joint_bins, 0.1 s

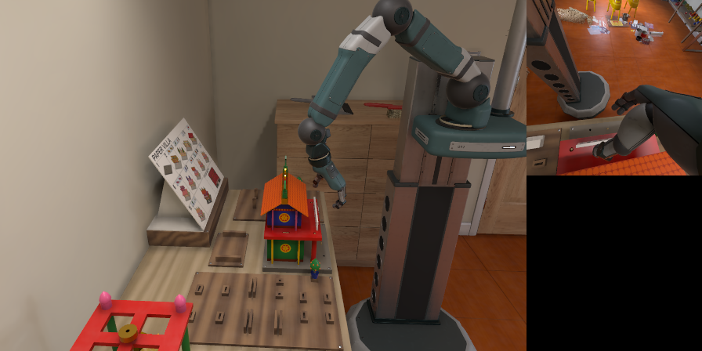R joints 74 47 104 48 -119, 136 -398 192, -50 -16 -85, 52 73 -44, 73, tips 15 3 124, 21 90 126, 4 91 126. Torso joints 789. Base. Camera 1209 -543 745, -91 -5 -42, -5 100 -1

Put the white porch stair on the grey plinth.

129 125 132 119 150 193 128 128 128 128 128 128 128 128 128 128 128 128 128
